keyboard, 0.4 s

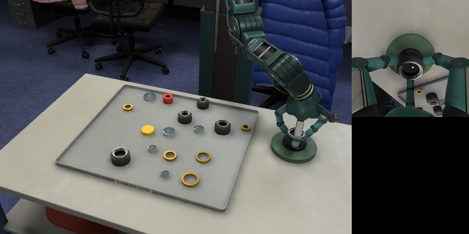R 336 709 839, 0 100 0, -98 0 -19, 57, tips 0 -36 140, 32 18 140, -33 19 143. Base. Camera 755, -1 60 80, 100 1 0

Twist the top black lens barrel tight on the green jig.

> d1 w1 e51 x17 thumb 0 0 1 index -1 0 0 middle 2 -2 -1
